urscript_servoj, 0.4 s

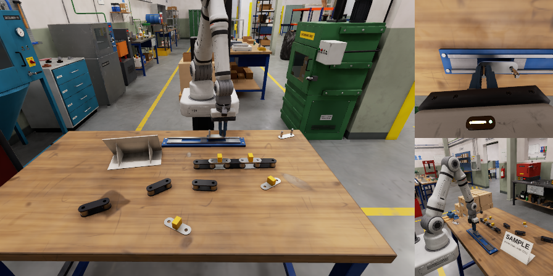R joints -17 26 137 1 17 12, 397 105 61, 0 0 -100, 7 -100 0, 9. Torso joints 597. Base. Camera 1268 33 551, -86 0 -51, 0 100 -1
servoj([-0.2993, 0.4608, 2.3933, 0.0114, 0.2908, 0.2177])
rq_move(234)
set_torso([0.597])
set_base([0.000, 0.000, 0.0000])

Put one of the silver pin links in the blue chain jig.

servoj([-0.3288, 0.5010, 2.3877, -0.1501, 0.2700, 0.4032])
rq_move(255)
